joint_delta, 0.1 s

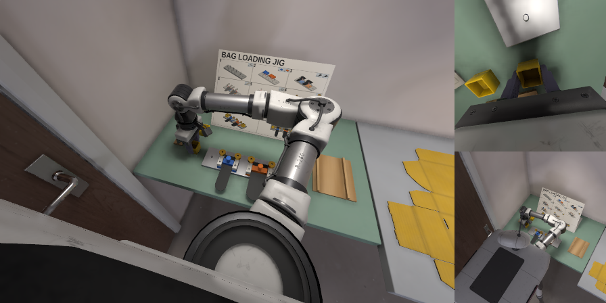R joints 22 94 -93 115 -87 86 9, 601 262 844, -1 0 -100, -100 10 1, 41. Torso joints 587. Base. Camera 241 20 1370, 57 16 -81, 27 -96 0

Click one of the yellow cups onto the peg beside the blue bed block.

R500500500500500500500488 B500500500
